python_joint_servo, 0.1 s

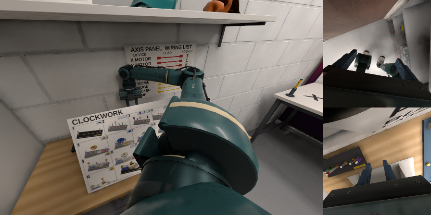R joints 120 89 -120 92 91 -90 60, 377 -543 939, 1 1 -100, -84 -54 -1, 33. L joints 4 27 -48 115 18 -90 60, 292 112 665, 10 -6 -99, 13 -99 7, 110. Torso joints 366. Base. Head -72 34. Camera 56 -84 1312, 25 -78 -57, -95 -31 0
right.servo_j([2.098, 1.552, -2.089, 1.603, 1.586, -1.573, 1.044])
right.gripper.move(0.033)
left.servo_j([0.066, 0.477, -0.836, 1.999, 0.319, -1.563, 1.053])
left.gripper.move(0.110)
torso.move(0.366)
base.move(0.000, 0.000, 0.000)
head.move(-1.260, 0.601)

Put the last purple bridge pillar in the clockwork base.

right.servo_j([2.116, 1.691, -2.023, 1.607, 1.514, -1.665, 0.949])
left.servo_j([0.066, 0.477, -0.836, 2.000, 0.318, -1.563, 1.053])
head.move(-1.258, 0.601)
